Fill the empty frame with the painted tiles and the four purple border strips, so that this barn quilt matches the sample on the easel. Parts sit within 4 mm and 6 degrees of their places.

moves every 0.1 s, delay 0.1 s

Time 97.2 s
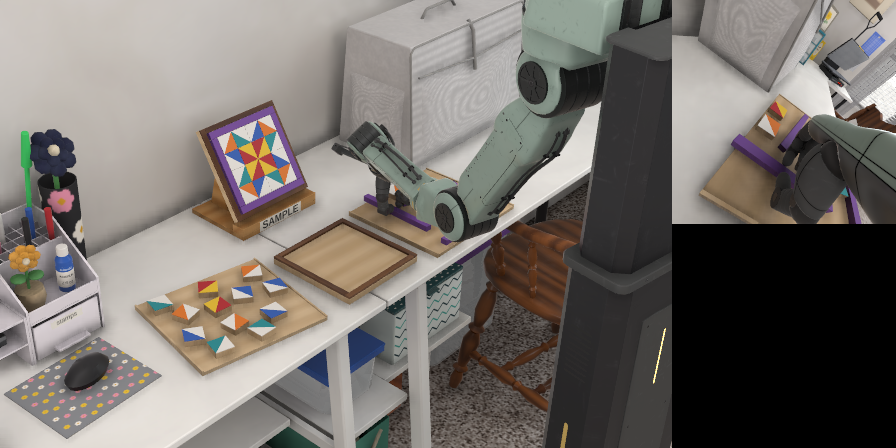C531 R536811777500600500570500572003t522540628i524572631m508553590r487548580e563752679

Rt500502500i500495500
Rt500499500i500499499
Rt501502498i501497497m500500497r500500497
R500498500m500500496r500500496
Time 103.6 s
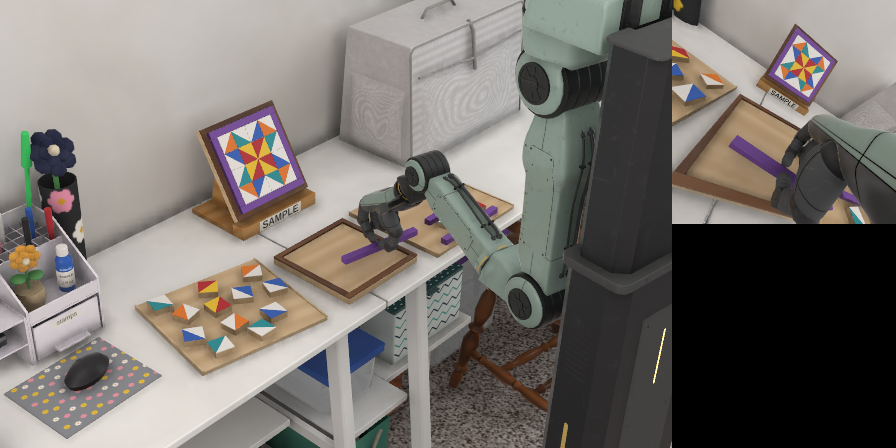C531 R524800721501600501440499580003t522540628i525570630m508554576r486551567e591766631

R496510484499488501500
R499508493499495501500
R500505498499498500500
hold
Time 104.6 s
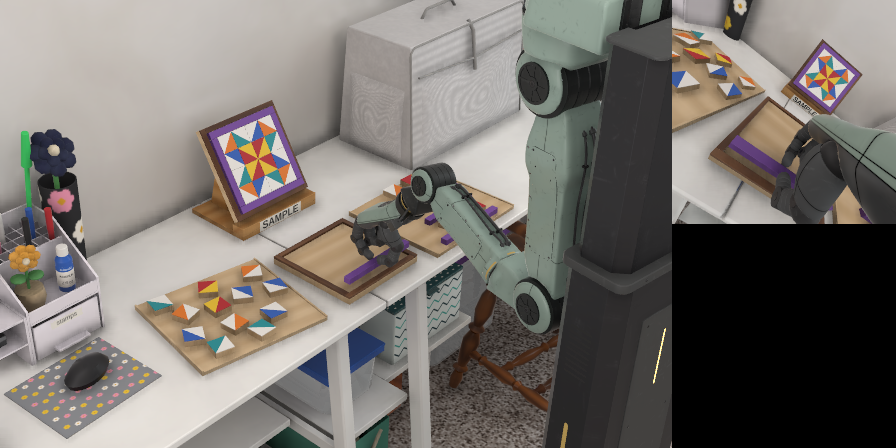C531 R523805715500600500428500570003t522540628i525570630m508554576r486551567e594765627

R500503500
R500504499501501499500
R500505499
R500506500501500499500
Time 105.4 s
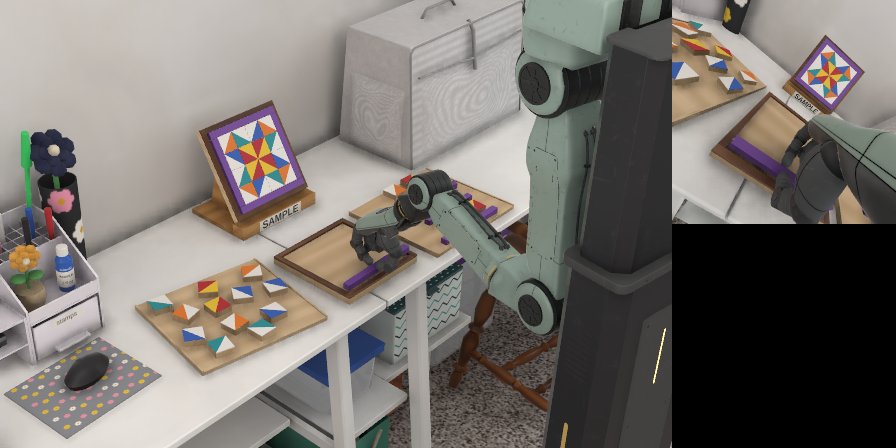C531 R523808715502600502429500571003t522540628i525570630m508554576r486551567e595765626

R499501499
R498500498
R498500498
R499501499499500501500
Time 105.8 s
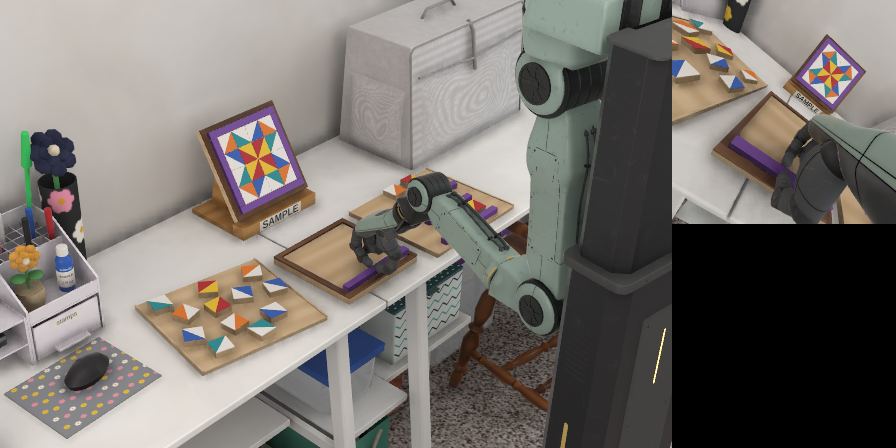C531 R523809714502600502429500571003t522540628i525570630m508554576r486551567e595765626

R500502500498500502500
R502502499t502505498i500496499
hold
R501500499
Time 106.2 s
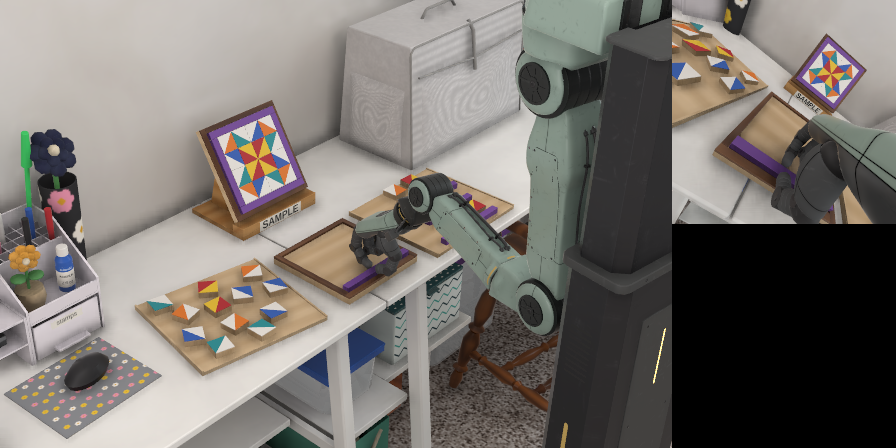C531 R523810714501600501429500570003t522540628i524570631m508554576r486551567e595765625

hold
hold
Rt501504498
Rt500502499i500498499
Rt500499500i500501500
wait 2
Rt500497500i499505500m500499504r500499504
Rt500497500m500499507r500499506
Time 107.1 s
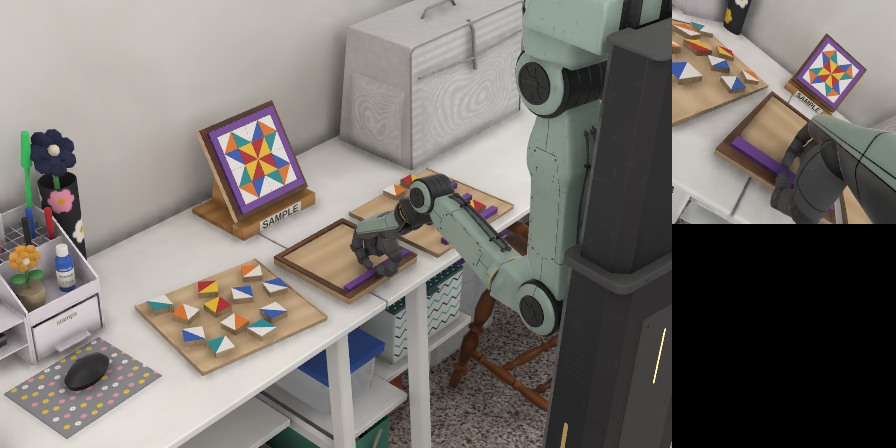C531 R523810714501600501429500571004t522540628i524571631m508554576r486551567e595765625

Rm500500507r500499506
Rm500500507r500499507
R500497500i500500499m500499506r500499506
R501492500m500499505r500499505
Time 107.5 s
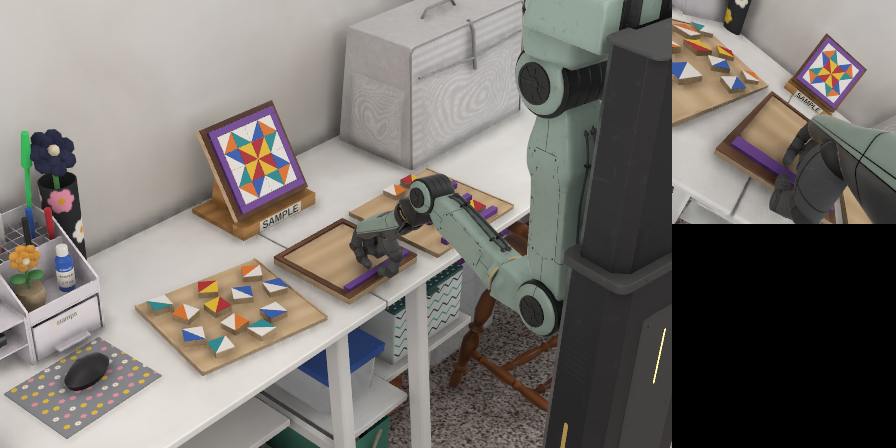C531 R523810714501600501429500571009t522537628i523576631m508553584r487550575e595765625

R501488502
R502486505
R505487513500501500500m500500501
R509489522499502501500
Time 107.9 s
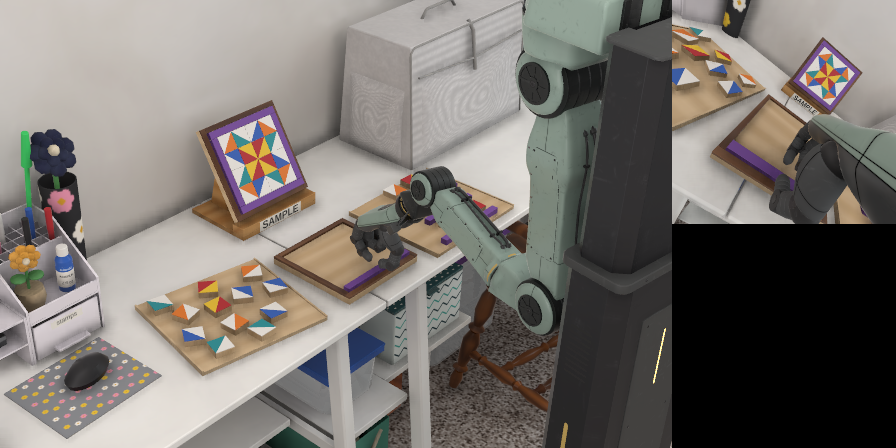C531 R524804715501600501429500571008t522537628i524575630m508552589r487549579e594765627

R514492534499502501500
R518495544500503500500
R520498550500504499500
R521499553500504500500
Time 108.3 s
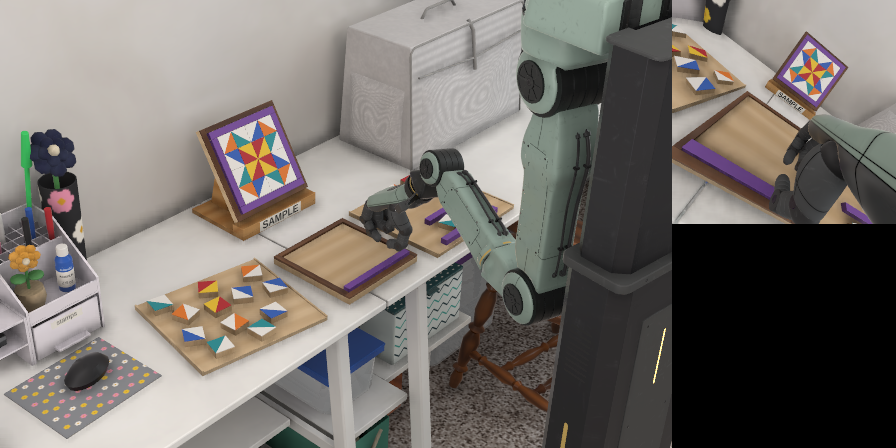C531 R530801732500600500432500574008t522537628i524575630m508552589r487549579e587766639

R522500554500504500500
R523500554501504499500
R522499554501503499500
R522499554501503500500
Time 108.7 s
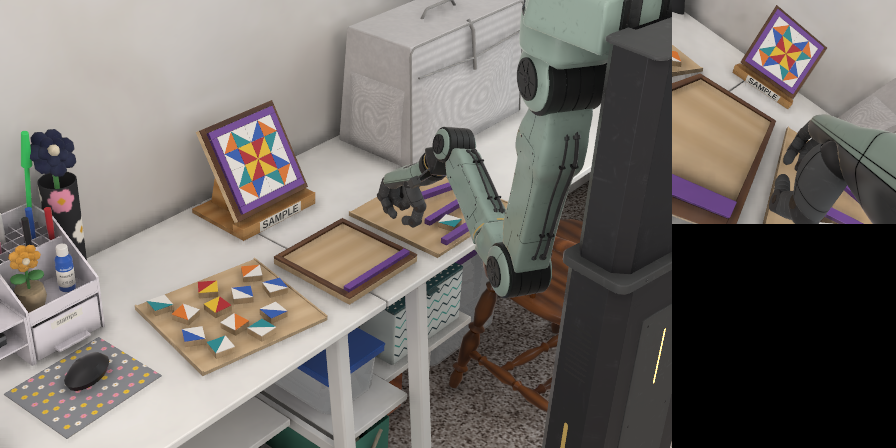C531 R539802753500600499436500577008t522537628i524576630m508552589r487549579e584764653

R522501554501504500500
R521504553501504499500
R521506551501504499500
R520508549501504500500
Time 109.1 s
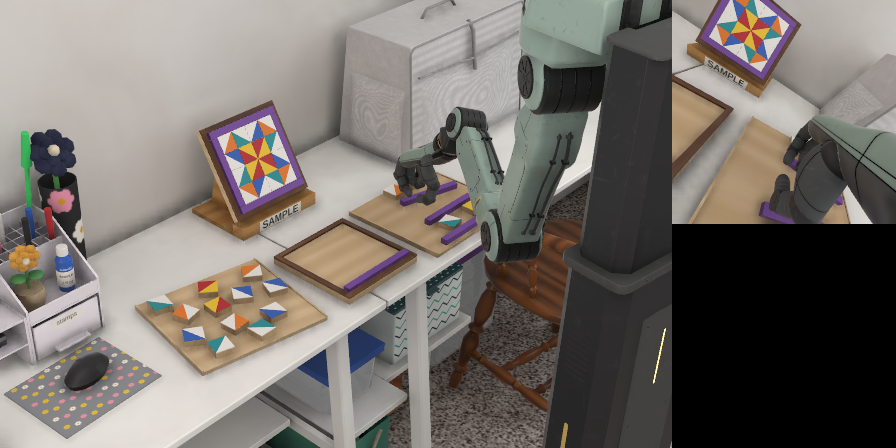C531 R548802777500600499440501580008t522537628i524576630m508552589r487549579e583758673

R516509541501503500500
R512509532501502500500
R507508519
R503506509502501499500
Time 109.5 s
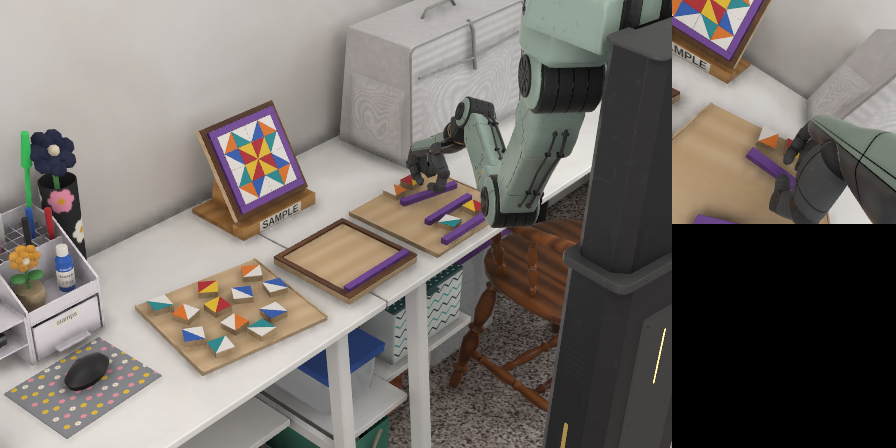C531 R556806797499600499444501583008t522537628i524576630m508552589r487549580e585749690

R500504503
hold
hold
hold
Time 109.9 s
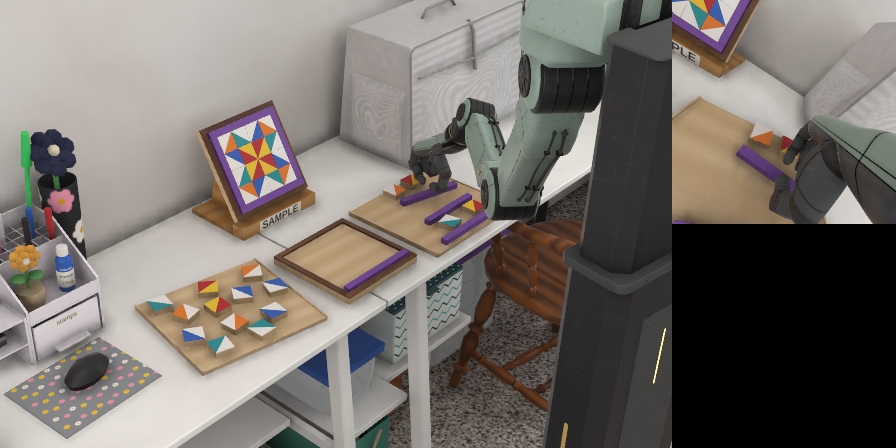C531 R556808798500600500444500583008t522537628i524576630m508552589r487549580e585749690

hold
R500504499
R500509499
R500510499
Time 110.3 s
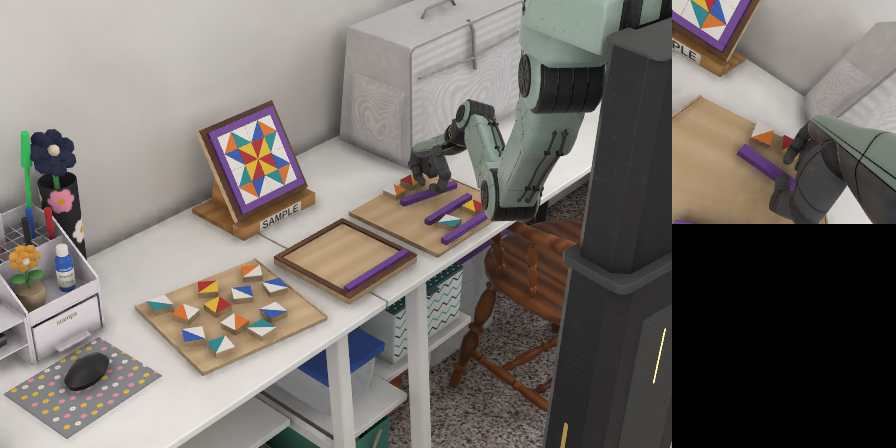C531 R556809798500600500444500583008t522537628i524576630m508552589r487549580e585749690

R500508500
hold
hold
hold
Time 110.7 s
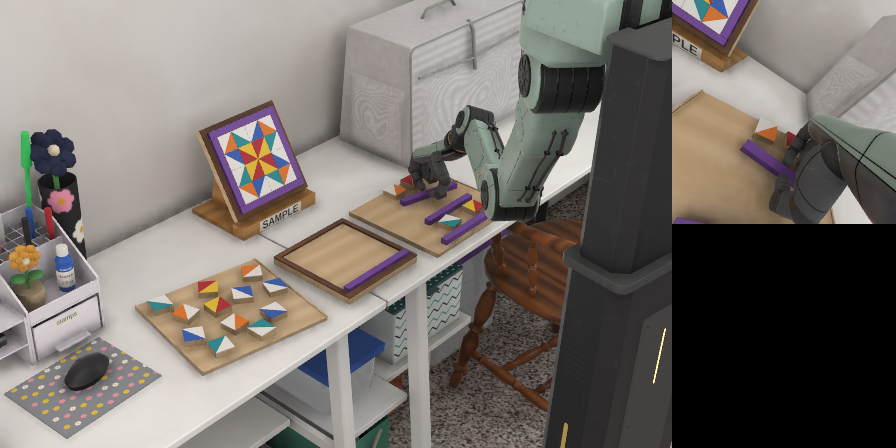C531 R556812798500600500444500583008t522537628i524576630m508552589r487549580e585749690

hold
Rt500501500i500499500
Rt500505500i500495500
hold
Ri501495500
Rt500502500i501495500
